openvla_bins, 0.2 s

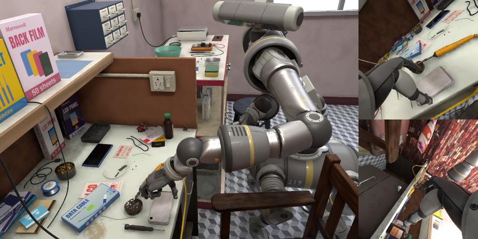R 187 56 1070, -93 30 20, -3 51 -86, 56, tips 12 -7 104, 13 85 105, 5 37 62, -8 34 55, -18 33 50. L -54 220 774, 6 84 53, 99 2 -15, 72, tips 13 3 104, 20 -82 105, 5 -81 105, -8 -34 55, -18 -33 50. Camera 1386, -6 -86 -50

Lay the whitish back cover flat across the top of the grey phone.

128 128 128 128 128 128 177 128 128 128 128 128 128 128 128 128 128 128 128 128 128 128 127 129 122 122 128 130 230 128 128 128 128 128 128 128 128 128 128 128 128 128 128 128
